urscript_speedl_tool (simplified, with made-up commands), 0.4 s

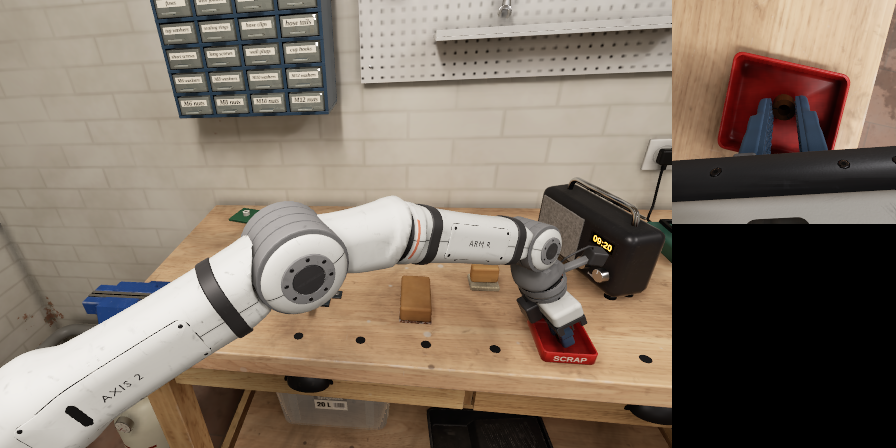R 362 527 517, 43 90 6, 15 0 -99, 20. Camera 550, -3 48 88, 100 6 0

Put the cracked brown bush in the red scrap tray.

speedl(in_tool([0.000, 0.000, 0.002, 0.00, 0.01, 0.00]), a=5)
rq_move(179)
